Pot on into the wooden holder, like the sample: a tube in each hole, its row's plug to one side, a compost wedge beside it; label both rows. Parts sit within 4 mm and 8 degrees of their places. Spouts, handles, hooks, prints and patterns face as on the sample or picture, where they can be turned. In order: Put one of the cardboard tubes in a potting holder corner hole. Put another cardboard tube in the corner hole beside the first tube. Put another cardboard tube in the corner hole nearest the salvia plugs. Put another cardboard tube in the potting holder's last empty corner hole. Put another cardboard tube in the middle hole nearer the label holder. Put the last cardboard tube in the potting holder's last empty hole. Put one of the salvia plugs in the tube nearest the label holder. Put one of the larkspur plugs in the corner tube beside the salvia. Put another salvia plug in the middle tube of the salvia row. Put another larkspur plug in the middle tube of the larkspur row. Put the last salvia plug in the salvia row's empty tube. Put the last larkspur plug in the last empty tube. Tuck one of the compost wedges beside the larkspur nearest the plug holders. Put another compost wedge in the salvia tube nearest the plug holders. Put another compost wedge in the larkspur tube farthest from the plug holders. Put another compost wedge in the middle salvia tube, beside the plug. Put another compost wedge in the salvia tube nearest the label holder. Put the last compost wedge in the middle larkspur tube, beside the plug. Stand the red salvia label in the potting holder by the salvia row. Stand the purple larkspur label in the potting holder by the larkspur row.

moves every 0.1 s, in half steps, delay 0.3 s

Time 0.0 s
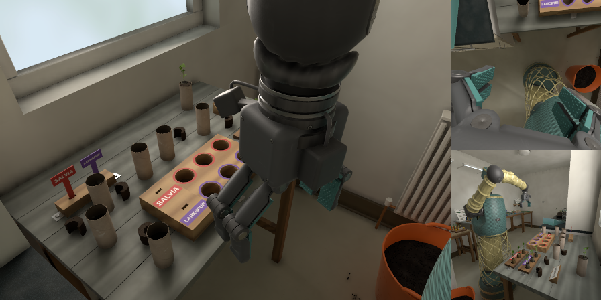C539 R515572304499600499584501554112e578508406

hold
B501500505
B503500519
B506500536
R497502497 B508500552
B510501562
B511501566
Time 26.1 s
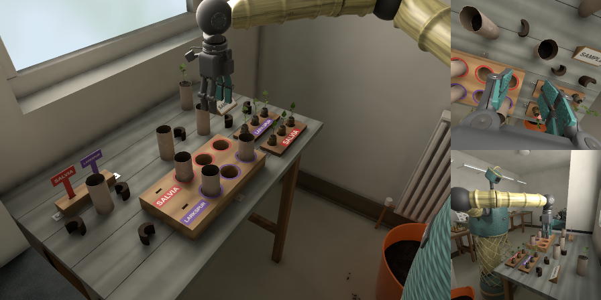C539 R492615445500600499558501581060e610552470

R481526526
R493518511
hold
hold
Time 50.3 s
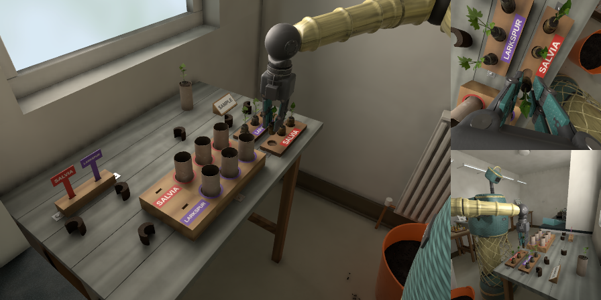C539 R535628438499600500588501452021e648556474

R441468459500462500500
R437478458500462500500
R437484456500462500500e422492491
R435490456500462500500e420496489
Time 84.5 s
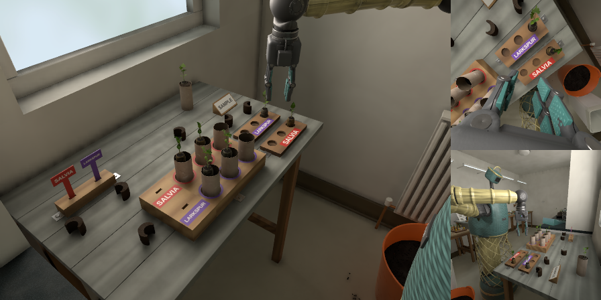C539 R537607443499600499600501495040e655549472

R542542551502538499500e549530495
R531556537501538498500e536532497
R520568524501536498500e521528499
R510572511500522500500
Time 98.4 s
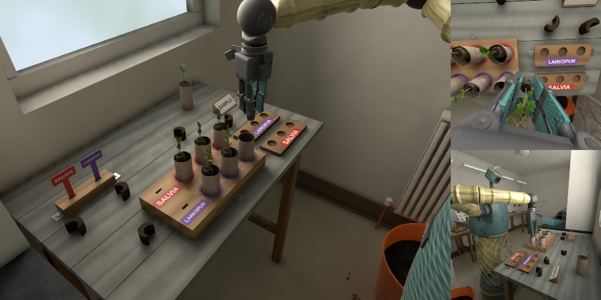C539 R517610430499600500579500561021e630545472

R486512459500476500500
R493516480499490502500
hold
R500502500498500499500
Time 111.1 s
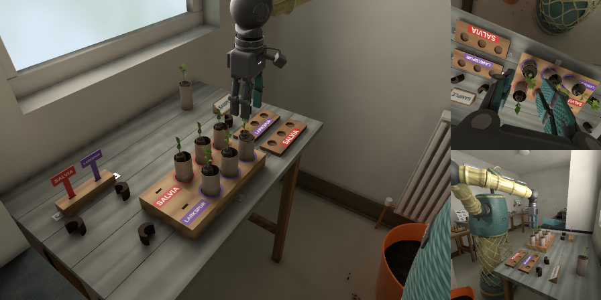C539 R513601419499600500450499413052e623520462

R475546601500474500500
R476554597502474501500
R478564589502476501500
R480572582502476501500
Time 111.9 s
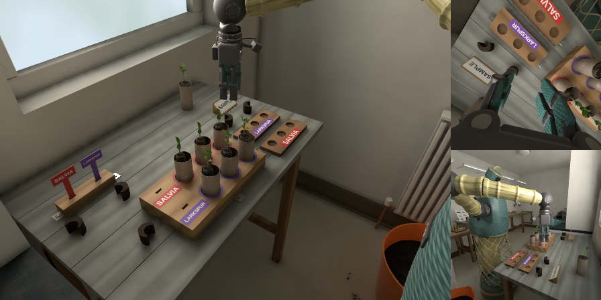C539 R503613457500600499482499402052e620535468

R498554506501490502500
R499532502502496501500
R501514498
R499504498
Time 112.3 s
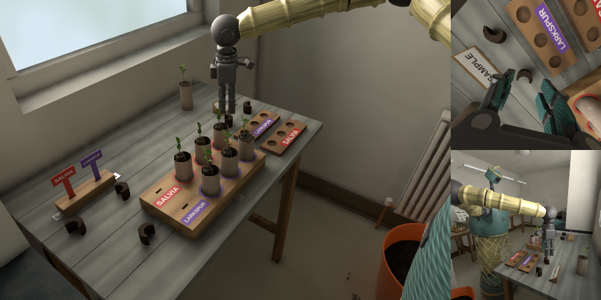C539 R501633468500600499501499400052e617544470

hold
hold
R500510500
R500518500500498500500
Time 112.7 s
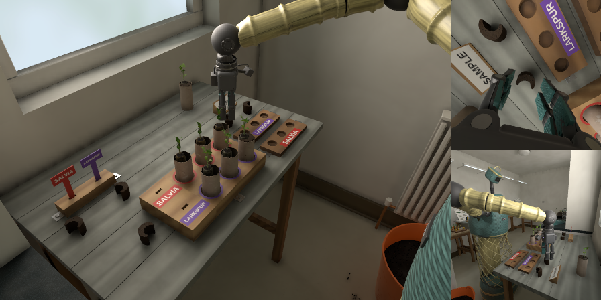C539 R501637468500600500503500400052e616546470

R500520500
R498514499
hold
hold
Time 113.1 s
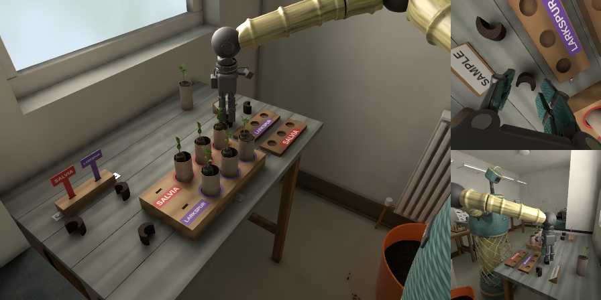C539 R501640468500600500504500400052e616547471

R501500498500500500483
hold
hold
hold
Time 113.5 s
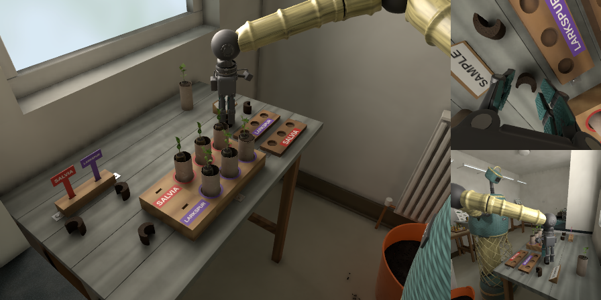C539 R501641468500600500504500400052e615548471

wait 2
R501484498
R501466496500504500500
R501438490500510500500
R499416479500518500500
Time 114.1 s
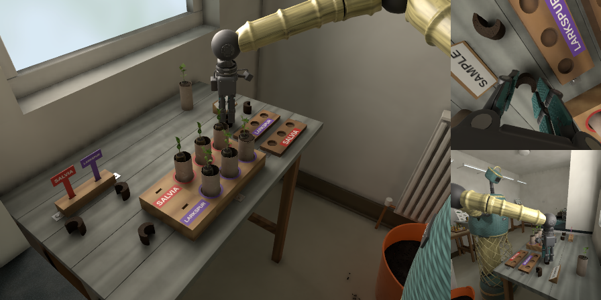C539 R501641468500600500504500400037e615548471

R498402462500524500500
R498402446500526500500
R499406434500526500500
R499412425500526500500e502454484
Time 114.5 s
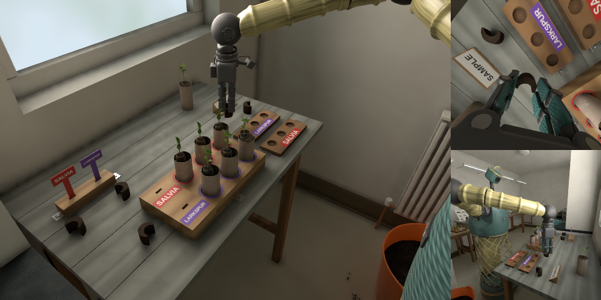C539 R501627465499600499494499400037e617542470

R501418418501528498500e498456483
R501424413499528498500
R499430413498526499500
R500438417500524500500
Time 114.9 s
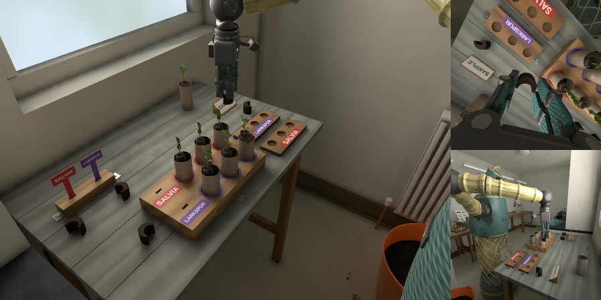C539 R501609453499600500477500403037e619531466

R501464426500522500500
R501500436498518499500
R498546452498518499500
R497578472498520499500
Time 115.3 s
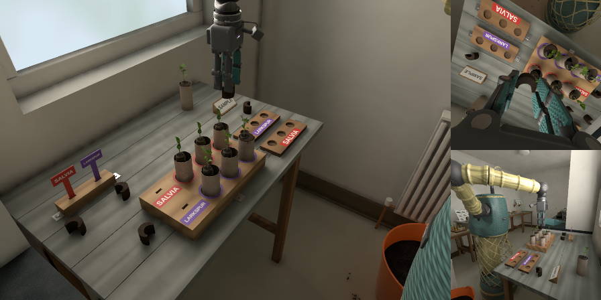C539 R501593433499600501457500410037e617521462

R489584493498516499500
R481568509500510500500
R478546513
R480524511
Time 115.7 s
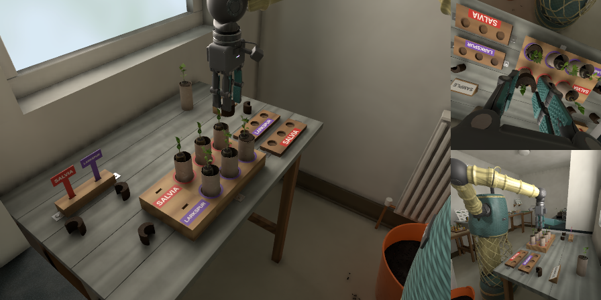C539 R501604424500600500445499417037e613520461

R490510508
hold
R500498500
hold
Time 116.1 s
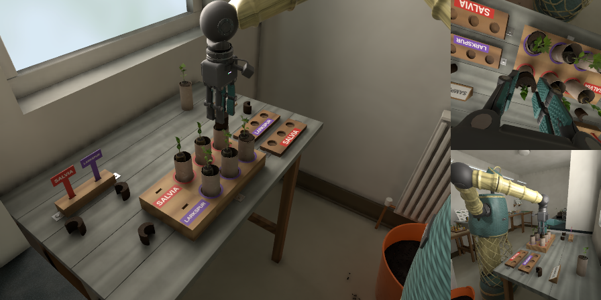C539 R497613427500600500442500418037e608524461

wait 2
R500500500
R498504499500496500500
R498508499
R498510499
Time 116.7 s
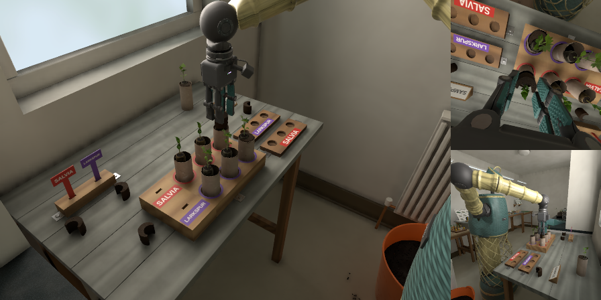C539 R496613427499600500442499418037e607524461

R500510500
R500510500
R500512500
R501512498e498512506
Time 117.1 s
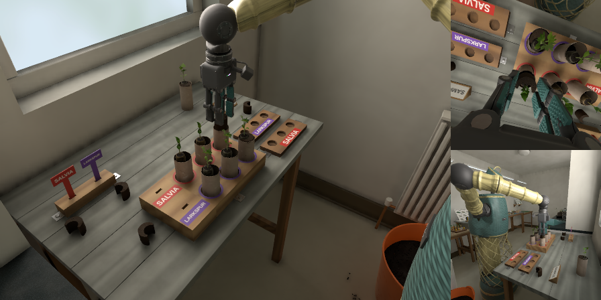C539 R496615427499600500444499417037e607525461

R501512498
R500510500
R498510499
R499510498
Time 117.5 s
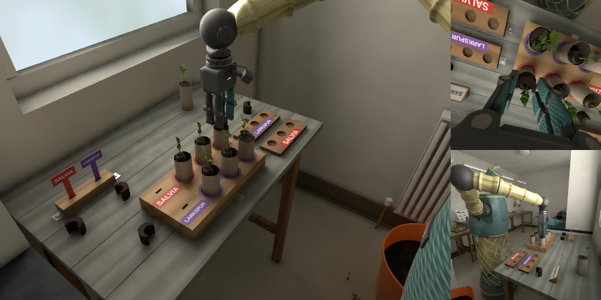C539 R496617427500600500444500417037e607527462

R501510498
R500510500
R500508500500500500514
hold
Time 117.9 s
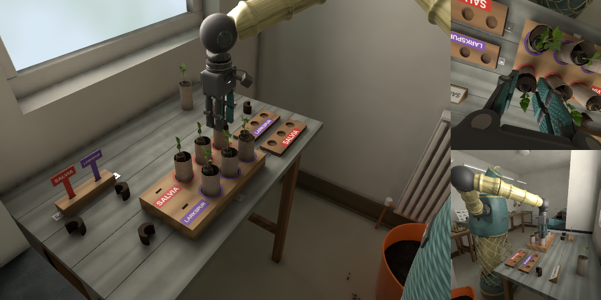C539 R496619427499600500444499417037e606528462

hold
hold
hold
hold
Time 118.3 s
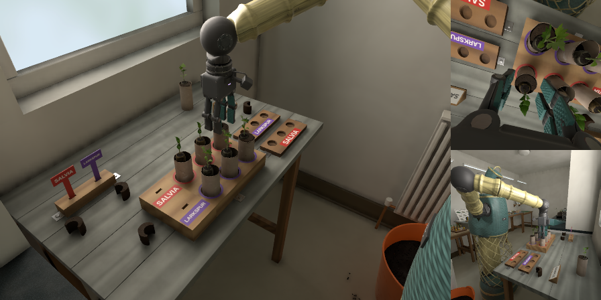C539 R496621427499600500444499417051e606528463

R500484500
R500462500
R501432502500496500500
R504414507500490500500
R510416525500484500500
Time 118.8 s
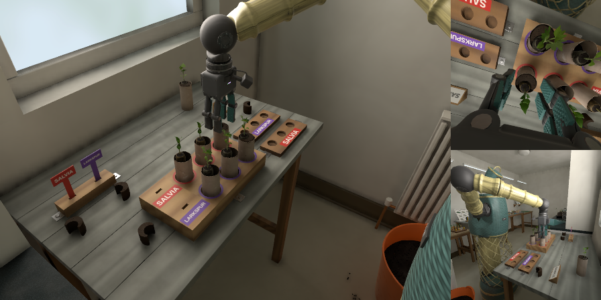C539 R496619427500600500444499417051e606528462

R518434548500480500500
R528472574500478500500
R535506592500476500500
R538536597500474500500e551544526
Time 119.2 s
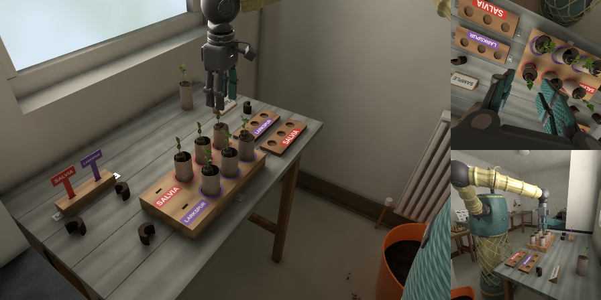C539 R497604430499600500449499414051e611522461

R537550595500474500500e543552526
R535556592501474498500
R535556592501474498500
R535556592502474501500
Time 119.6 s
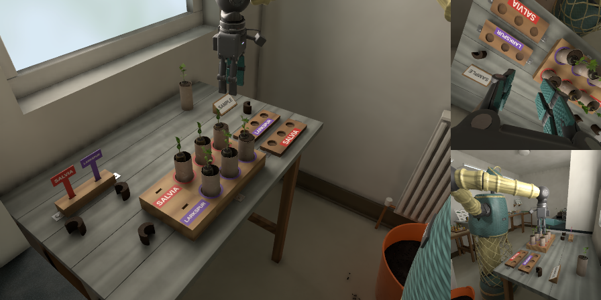C539 R504603448499600499466499406051e622527466

R534558590502474501500
R534562588502474501500
R532564581500474500500
R527564567500476500500
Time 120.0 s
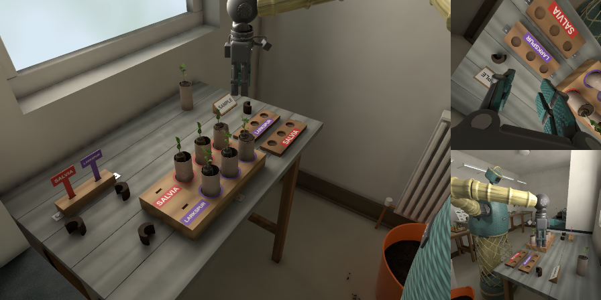C539 R513617471499600499487499401051e630537470

R519560551502480501500
R511550530502488501500
R503534511502494501500
R499518502
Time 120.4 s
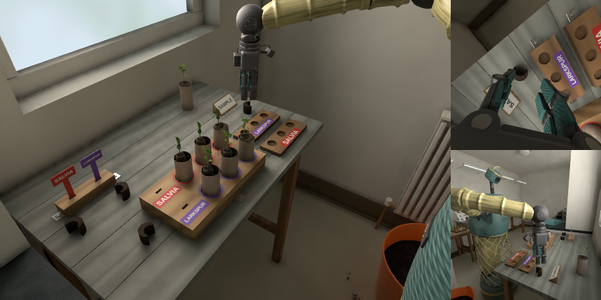C539 R519631487500600499506499400051e635545472

hold
R501498498
hold
hold
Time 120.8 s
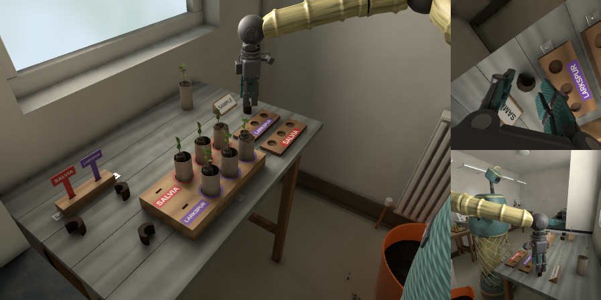C539 R520638490499600499510499400051e635549473

hold
R499510498500502500500
R499518498500504500500
R501520498
R500514500
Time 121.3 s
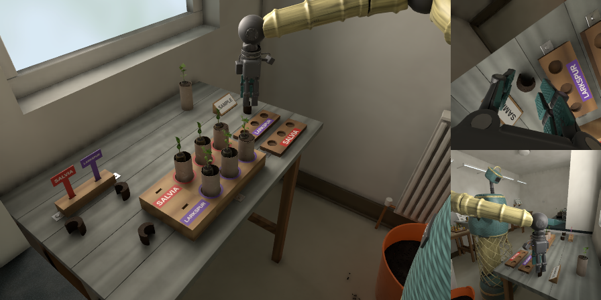C539 R520637490499600500509500400051e635549473

hold
hold
R501498498500500500484
hold
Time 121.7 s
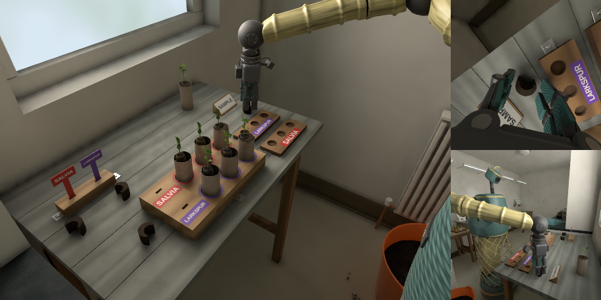C539 R520641490499600499508500400051e634550473

hold
hold
hold
hold
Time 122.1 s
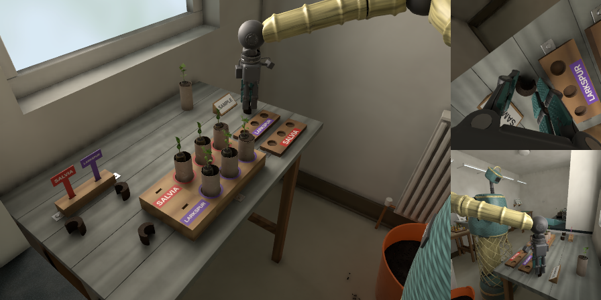C539 R520641490499600499508499400037e635550473

R499486498
R499472498500498500500e506496500
R499448496500484500500e509490498
R498432491500470500500
R494424482500464500500
R493424471500462500500
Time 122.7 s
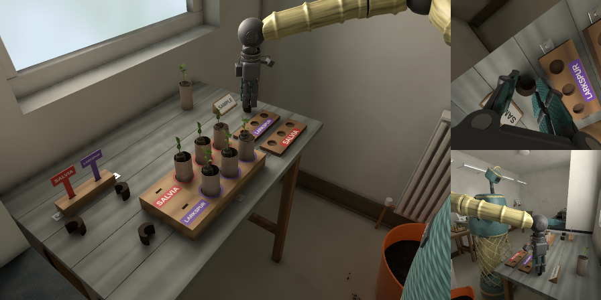C539 R520638490499600499508499400037e635549473

R491430462500462500500
R489434456500462500500
R488444445501462498500
R486452438501462498500
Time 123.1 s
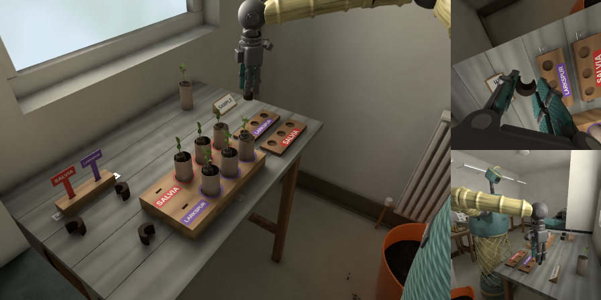C539 R520624487499600499533500405037e637545472

R485460434500462500500
R483466431500464500500
R484474427500462500500
R483476425500462500500e480492497
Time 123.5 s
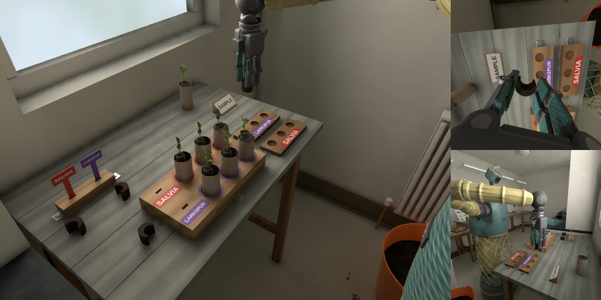C539 R517611475499600500558500419037e636539471

R483476423498462499500
R483480423498462499500
R483480425500462500500
R481480424500462500500
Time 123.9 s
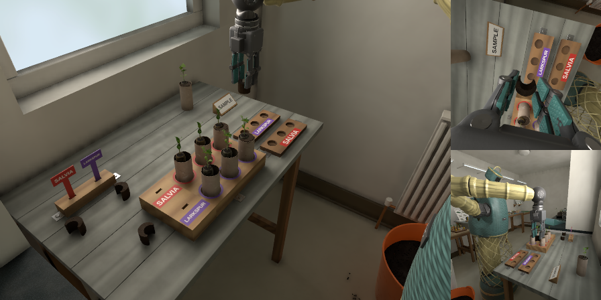C539 R514605460499600500578501438037e633536470

R483478425500462500500
R483478425498462499500
R483478425498464499500
R483478425500464500500
